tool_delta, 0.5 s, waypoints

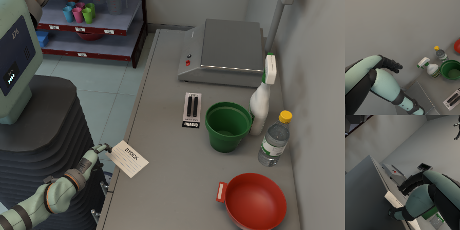R -215 794 511, 38 74 56, 40 -67 62, 40, tips 12 13 104, 18 66 105, 4 65 105. L 26 253 745, 0 100 0, -99 0 14, 81, tips 13 10 103, 18 -89 104, 3 -90 105. Camera 820, 0 76 65, 100 0 0

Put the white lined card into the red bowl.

R502488518490497504501t500500500i500500500m500501500 L499499500
